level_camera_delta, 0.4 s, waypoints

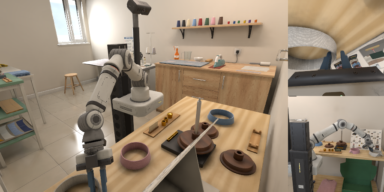R -159 461 360, 17 82 -55, 99 -14 9, 26. Base. Camera 500, -1 36 93, 100 3 0

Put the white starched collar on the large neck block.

R500502501500500500474 B500500500
